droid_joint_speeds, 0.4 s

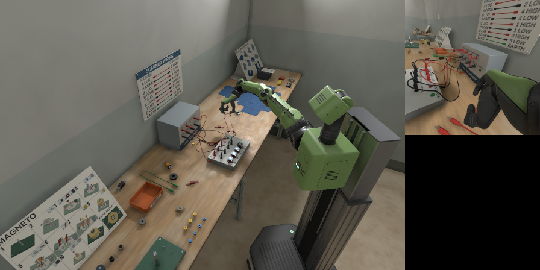R joints -43 95 25 86 108, 311 -677 117, 8 42 -91, 99 5 11, 13, tips 17 27 106, 18 67 108, 6 43 74, -10 40 67. Torso joints 601. Base. Camera 645 751 1059, -9 -79 -61, -99 12 -1

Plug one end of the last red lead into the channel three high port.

[-0.16, -0.21, 0.14, -0.15, 0.15, 0.86, 0.000, 0.000, 0.000, 0.000, 0.000, 0.000, 0.000, 0.000, 0.000, 0.000, 0.000, 0.000, 0.000, 0.000, 0.000, 0.000]
